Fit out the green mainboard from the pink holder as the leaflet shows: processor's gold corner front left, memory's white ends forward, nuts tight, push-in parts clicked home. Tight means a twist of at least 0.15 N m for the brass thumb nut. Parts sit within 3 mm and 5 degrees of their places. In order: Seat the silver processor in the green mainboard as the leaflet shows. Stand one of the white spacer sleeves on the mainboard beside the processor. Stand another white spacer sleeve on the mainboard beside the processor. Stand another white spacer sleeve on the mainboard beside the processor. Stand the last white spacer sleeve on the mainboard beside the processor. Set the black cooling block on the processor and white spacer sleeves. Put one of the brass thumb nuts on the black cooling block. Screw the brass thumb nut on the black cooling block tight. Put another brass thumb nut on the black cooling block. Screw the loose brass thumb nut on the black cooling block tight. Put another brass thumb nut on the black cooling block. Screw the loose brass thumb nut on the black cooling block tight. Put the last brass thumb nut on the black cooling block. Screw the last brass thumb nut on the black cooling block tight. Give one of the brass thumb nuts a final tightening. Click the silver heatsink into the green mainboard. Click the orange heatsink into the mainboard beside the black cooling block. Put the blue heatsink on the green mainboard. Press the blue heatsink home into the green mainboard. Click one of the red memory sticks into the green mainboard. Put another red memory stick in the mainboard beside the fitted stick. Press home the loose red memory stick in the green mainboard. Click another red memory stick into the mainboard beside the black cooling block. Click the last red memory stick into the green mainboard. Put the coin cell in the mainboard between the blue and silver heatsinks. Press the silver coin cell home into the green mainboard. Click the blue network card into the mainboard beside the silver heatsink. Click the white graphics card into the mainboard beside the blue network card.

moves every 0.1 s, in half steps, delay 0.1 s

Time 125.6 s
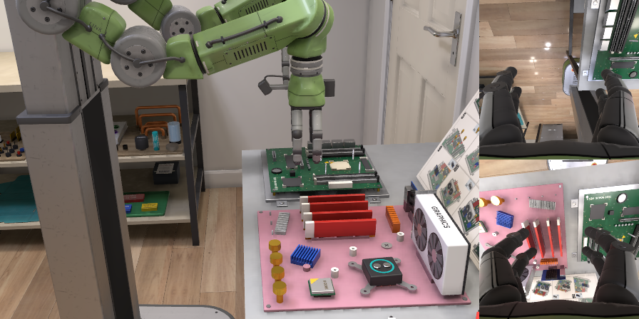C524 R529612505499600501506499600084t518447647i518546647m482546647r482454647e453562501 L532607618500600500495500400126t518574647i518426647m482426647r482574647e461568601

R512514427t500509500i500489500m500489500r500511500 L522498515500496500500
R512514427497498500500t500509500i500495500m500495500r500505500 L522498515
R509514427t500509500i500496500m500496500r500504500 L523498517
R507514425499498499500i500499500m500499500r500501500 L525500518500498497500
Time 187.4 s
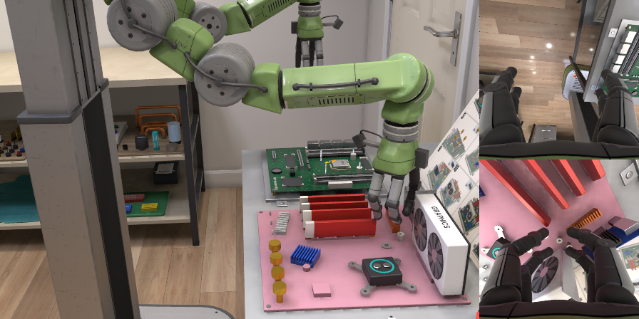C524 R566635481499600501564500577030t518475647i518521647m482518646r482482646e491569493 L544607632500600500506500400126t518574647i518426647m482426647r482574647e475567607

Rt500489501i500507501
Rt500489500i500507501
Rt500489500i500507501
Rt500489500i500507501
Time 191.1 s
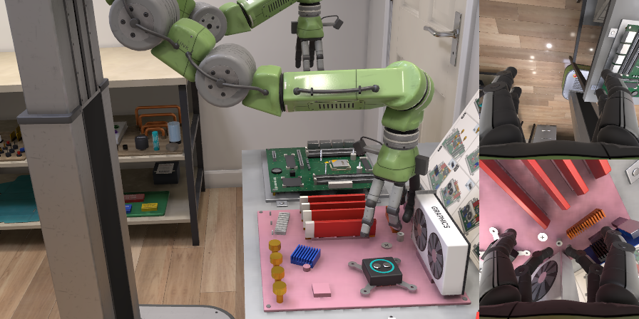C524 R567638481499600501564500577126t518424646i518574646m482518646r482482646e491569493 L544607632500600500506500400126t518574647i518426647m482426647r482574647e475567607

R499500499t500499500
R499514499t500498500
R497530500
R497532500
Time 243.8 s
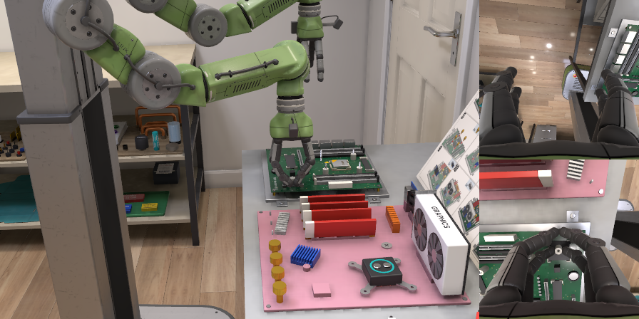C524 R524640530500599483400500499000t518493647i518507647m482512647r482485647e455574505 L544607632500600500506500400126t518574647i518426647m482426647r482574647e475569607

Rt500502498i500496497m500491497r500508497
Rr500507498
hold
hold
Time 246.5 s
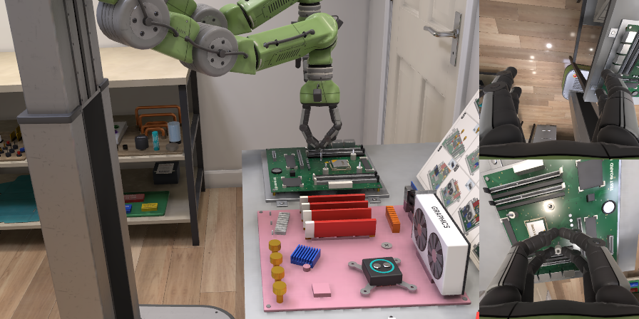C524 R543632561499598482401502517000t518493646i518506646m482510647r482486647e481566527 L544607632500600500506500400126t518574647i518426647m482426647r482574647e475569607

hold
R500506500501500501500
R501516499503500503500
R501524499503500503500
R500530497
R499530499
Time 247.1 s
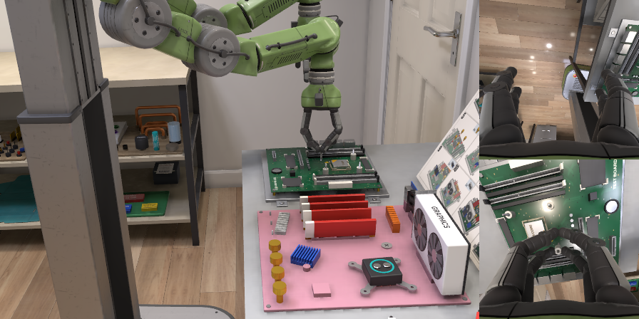C524 R543635561497599483401500517000t518493646i518506646m482510647r482486647e482566527 L544607632500600500506500400126t518574647i518426647m482426647r482574647e475569607

R499526499m500492497
R499514499
hold
hold
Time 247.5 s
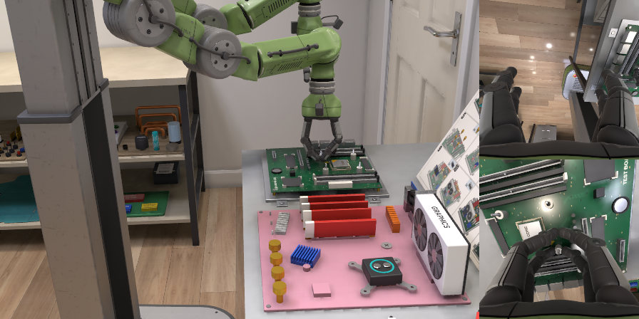C524 R543640561497599483401500517000t518493646i518506646m482510648r482486647e483567527 L544607632500600500506500400126t518574647i518426647m482426647r482574647e475569607

hold
Rt500501500i500498499m500494497r500506498
Rt500496500i500503500m500499498r500502498
Rt500492501i500509501m500505499r500498499
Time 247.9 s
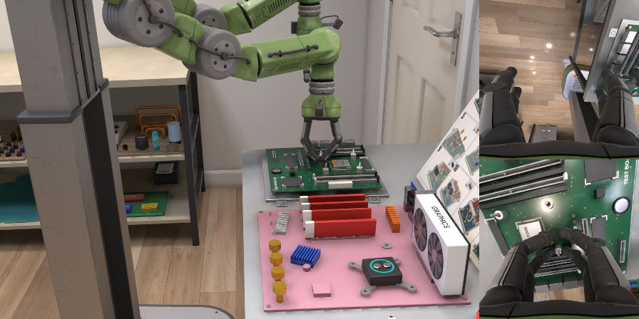C524 R543640561498599483401500517000t518492646i518507646m482511647r482486647e483567527 L544607632500600500506500400126t518574647i518426647m482426647r482574647e475569607

Rt500491501i500510501m500506500r500497500
Rm500506500r500497500
Rt500497500m500503500
hold
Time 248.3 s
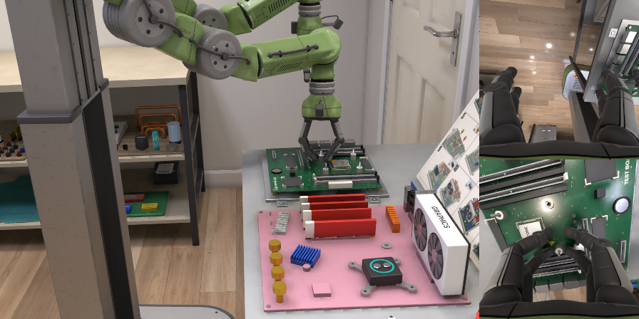C524 R543641561498599483401500517017t518484647i518516647m482517647r482483647e483567527 L544607632500600500506500400126t518574647i518426647m482426647r482574647e475569607

hold
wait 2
R497482494t500495500i500505500m500505500r500495500
R499464484t500489500i500511500m500511500r500489500
R503458459500498500500t500485500i500516500m500515500r500485500
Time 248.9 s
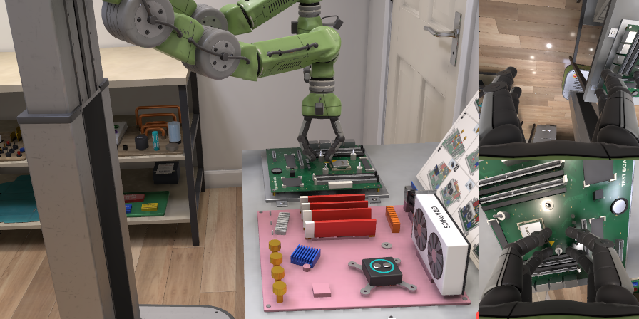C524 R543638561498599483401500517023t518480647i518519647m482519647r482480646e482567527 L544607632500600500506500400126t518574647i518426647m482426647r482574647e475569607

R506464429503496500500t500483500i500518500m500518500r500483500
R508476403503494500500r500487500
R509486386503494500500
R509492380503494500500
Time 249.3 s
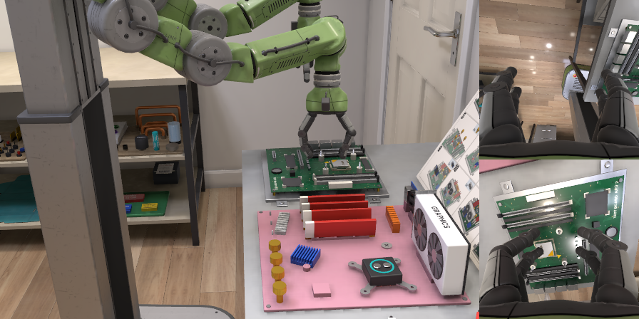C524 R545632546499599485401501514060t518462647i518537647m482538647r482463647e478568519 L544607632500600500506500400126t518574647i518426647m482426647r482574647e475569607

R512496380504492499500
R511498382504492499500
R511498382503492497500
R511496382503492497500
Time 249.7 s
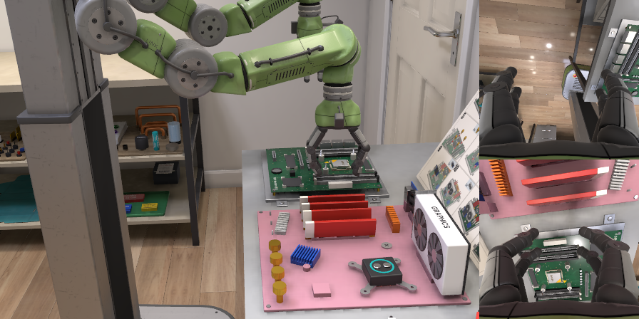C524 R547631518500599490400501508062t518461647i518539647m482539647r482461647e472570507 L544607632500600500506500400126t518574647i518426647m482426647r482574647e475569607

R511496382504490499500
R511496382504490499500
R512496380504490499500
R511496382503492500500
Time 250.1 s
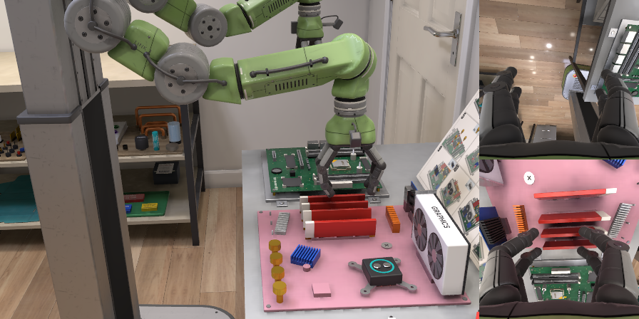C524 R549630497502600494400502502062t518461647i518539647m482539647r482461647e471570501 L544607632500600500506500400126t518574647i518426647m482426647r482574647e475569607

R511496382503492500500
R512496383504492499500
R511496384503492497500
R511496387501494499500
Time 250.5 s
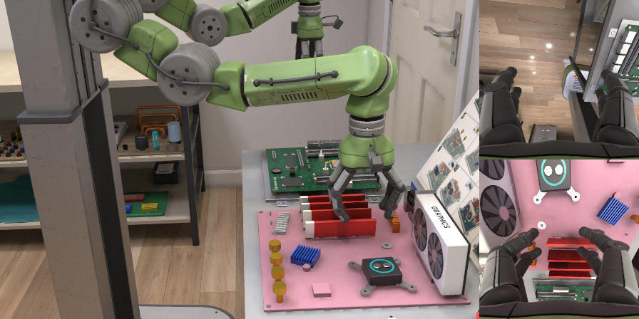C524 R552630472502600498400502496062t518461647i518539647m482539647r482461647e475569494 L544607632500600500506500400126t518574647i518426647m482426647r482574647e475569607

R510498393501496499500
R509504413501496499500
R506512435500496500500
R502520463
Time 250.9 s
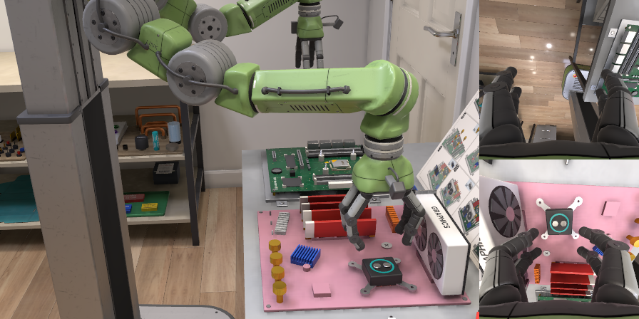C524 R554631451502600500400502492062t518461647i518539647m482539647r482461647e483565483 L544607632500600500506500400126t518574647i518426647m482426647r482574647e475569607

R499520487
R497514500
hold
hold
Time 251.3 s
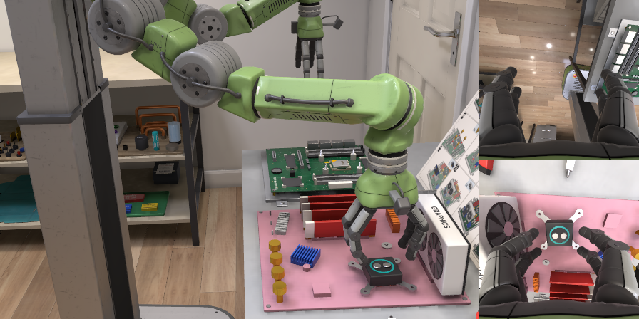C524 R554634449502600499400502491062t518461647i518539647m482539647r482461647e483566482 L544607632500600500506500400126t518574647i518426647m482426647r482574647e475569607

hold
R500498500
hold
hold
hold
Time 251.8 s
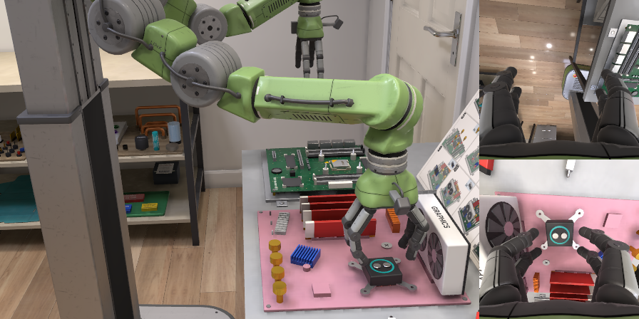C524 R555634449502600499400502491062t518461647i518539647m482539647r482461647e483566482 L544607632500600500506500400126t518574647i518426647m482426647r482574647e475569607

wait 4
R497498503
hold
hold
hold
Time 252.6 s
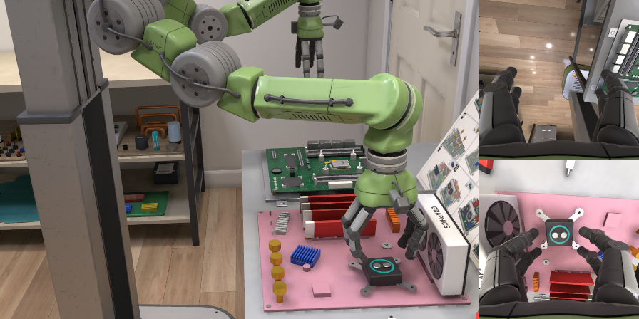C524 R554634449502600499400502491062t518461647i518539647m482539647r482461647e483566483 L544607632500600500506500400126t518574647i518426647m482426647r482574647e475569607

R499520501501502501500
R499540501501502504500
R500544500501500504500e517496492 Le503502500
R501532499
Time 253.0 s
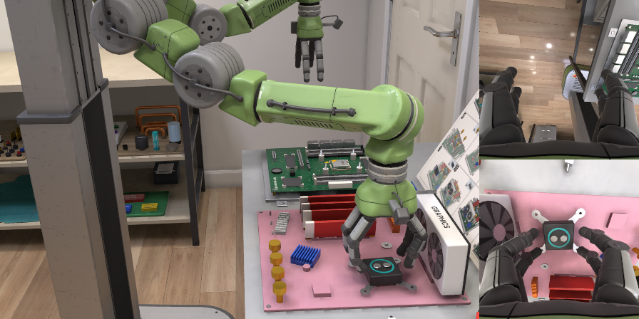C524 R554640449500600500400500492062t518461647i518539647m482539647r482461647e484566482 L544607632500600500506500400126t518574647i518426647m482426647r482574647e475569607

R500516500
R496506501
hold
hold
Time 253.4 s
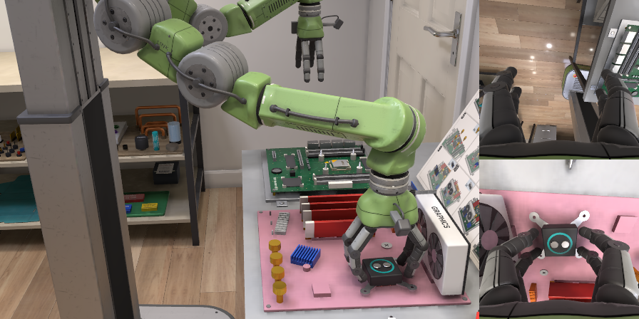C524 R554643449500600500400500492062t518461647i518539647m482539647r482461647e486566481 L544607632500600500506500400126t518574647i518426647m482426647r482574647e475569607

Rt500503500i500497500m500497500r500503500
R500498500t500505500i500495500m500495500r500505500
Rt500505500i500495500m500495500r500505500
Rt500505500i500495500m500495500r500505500
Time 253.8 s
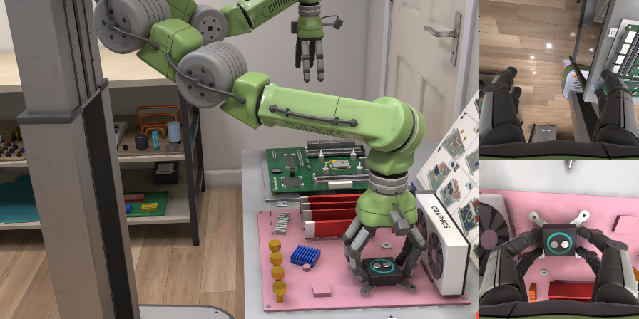C524 R555643449500600500400500492056t518465647i518536647m482536647r482464647e486566481 L544607632500600500506500400126t518574647i518426647m482426647r482574647e475569607

Rt500505500i500499500m500495500r500505500
Rt500501500m500499500r500505500
Rt500504499i500494499m500495499r500505499
Rt500511497i500483496m500484496r500514496
Rt500517495i500474493m500475493r500523493
Rt500518495i500473492m500473492r500525493
hold
